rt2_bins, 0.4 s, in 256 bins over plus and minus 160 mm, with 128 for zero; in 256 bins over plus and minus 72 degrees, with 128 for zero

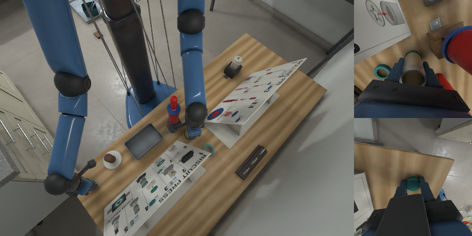R 385 -552 14, 0 0 -100, -91 -42 0, 36. L 484 -68 52, 0 0 -100, -88 47 0, 48. Base. Camera 626 -281 842, -28 24 -93, 63 78 2

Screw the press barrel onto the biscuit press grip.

0 127 129 137 128 128 127 255 129 129 140 127 129 129 147 128 128 128
